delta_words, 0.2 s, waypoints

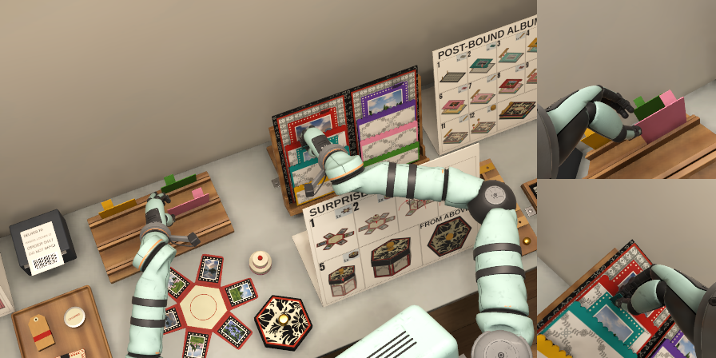R 85 1469 768, -14 93 33, -38 -36 85, 0, tips 13 33 104, 20 43 105, 6 42 105. L -233 1532 635, 19 90 40, 43 29 -85, 25, tips 13 -21 105, 20 -58 106, 5 -58 105. Base. Camera 1676, 0 91 42, 100 0 0

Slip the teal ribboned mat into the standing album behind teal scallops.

R down 2 near 1 cw 1t501510496i499494498m499495497 L down 3 away 1 tipaway 0 close 3t500496500i500503500m500502500 B501500500
